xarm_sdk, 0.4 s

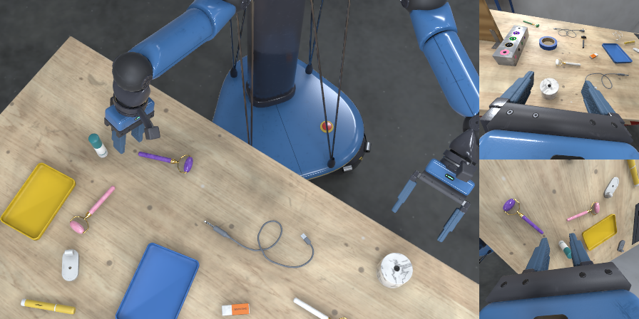R 272 -485 1016, 16 -27 -95, 44 -85 31, 40. L 639 42 1040, 53 -70 -47, -81 -59 -4, 94. Base. Camera 843 -382 2213, -35 9 -93, 30 95 -2
right.set_servo_cartesian([271.9, -485.0, 1015.6, 162.1, -1.0, 27.6])
right.set_gripper_position(364)
left.set_servo_cartesian([639.0, 41.9, 1039.9, -175.3, -61.6, -58.1])
left.set_gripper_position(850)
base.move(0.0, 0.0, 0.0)

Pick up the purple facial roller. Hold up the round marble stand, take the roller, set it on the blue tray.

right.set_servo_cartesian([271.9, -484.8, 971.7, 162.2, -0.9, 27.6])
left.set_servo_cartesian([639.0, 41.7, 997.1, -175.4, -61.6, -58.0])
